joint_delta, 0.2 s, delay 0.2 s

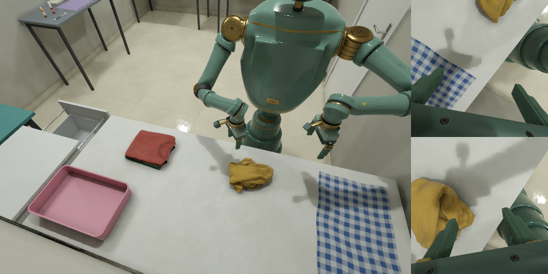R joints 31 24 -45 113 160 147 46, 368 -134 154, 0 1 -100, -77 -64 -1, 71. L joints 82 50 -88 123 115 -108 38, 370 197 260, -1 0 -100, -93 -36 0, 110. Torso joints 442. Base. Camera 993 -38 964, -58 -23 -78, -32 95 -3

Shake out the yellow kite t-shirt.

R468427492440455453349493 L499500500500499500500500
